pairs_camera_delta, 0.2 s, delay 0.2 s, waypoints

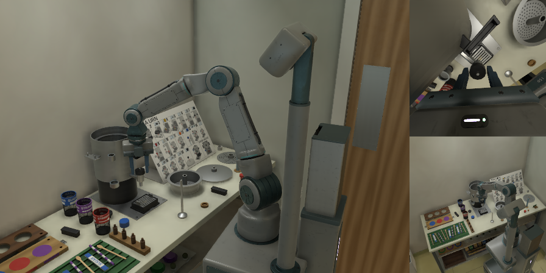R -250 129 1499, 1 93 38, 97 -9 20, 43. Base. Camera 842, -1 -93 -38

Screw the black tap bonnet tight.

position x=+0 y=+1 z=+1 rotation rx=-0.3 ry=-31.4 rz=-12.8 grip=-1 | base forward=+0 left=+0 turn_left=+0.0
